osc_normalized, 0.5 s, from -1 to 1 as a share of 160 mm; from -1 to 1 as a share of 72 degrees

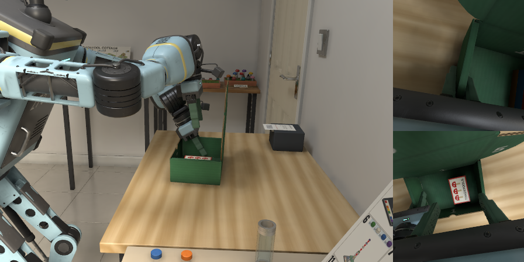R 568 -59 172, 17 -3 -98, -14 -99 0, 74. L 598 82 23, 52 -6 -85, -12 -99 0, 10. Base. Camera 527 -1039 437, 4 96 -29, 100 -3 2

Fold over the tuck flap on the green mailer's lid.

[0.290, -0.025, 0.766, -0.010, -0.059, 0.000, -0.35, 0.000, 0.000, 0.000, 0.000, 0.000, 0.000, 0.85, 0.000, 0.000, 0.000]
